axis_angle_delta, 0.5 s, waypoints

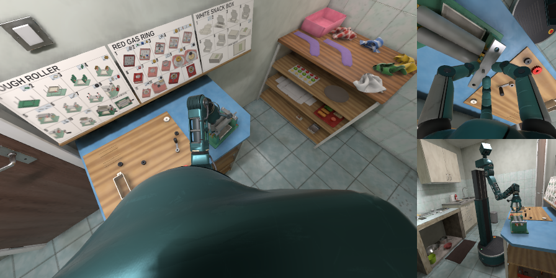R 496 -174 140, -1 1 -100, -46 89 1, 26, tips 0 -24 152, 17 10 152, -18 10 152. Base. Camera 91 -23 812, 45 -16 -88, -34 -94 0

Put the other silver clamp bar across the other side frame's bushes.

position: -0.1 -0.1 -0.3; rotation: -0.85 0.07 -0.52 0.6; gripper: 1.1; thumb: 0.0 0.9 -0.4; index: -0.2 -0.5 -0.2; middle: 0.1 -0.5 -0.2
base: 0.0 0.0 0.0
